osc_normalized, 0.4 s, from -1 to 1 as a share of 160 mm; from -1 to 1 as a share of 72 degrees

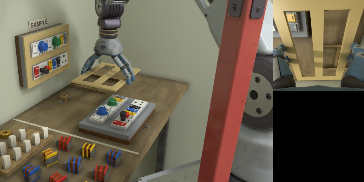R 924 54 858, 1 0 -100, 75 66 1, 126, tips 18 -88 137, 18 88 137, -18 88 137, -18 -89 137. Base. Camera -35 469 1265, 80 -45 -40, -47 -88 5

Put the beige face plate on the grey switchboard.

[-0.607, 0.110, 0.033, 0.004, 0.000, -0.008, -1.00, 0.000, 0.000, 0.000, 0.000, 0.000, 0.000, 0.000, 0.000, 0.000, 0.000, 0.000, 0.000, 0.000, 0.000, 0.000]
